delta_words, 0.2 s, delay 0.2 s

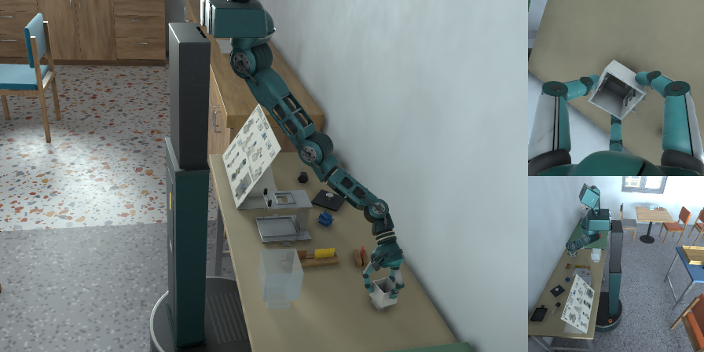R 463 1049 1134, 9 97 -21, -40 23 89, 61, tips 0 -35 152, 35 20 152, -35 20 152. Base. Camera 1114, 4 51 86, 100 -8 0

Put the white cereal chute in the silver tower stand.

R left 8 up 24 away 3 cw 2 close 15t500519493i471483488m529483488 B500500500
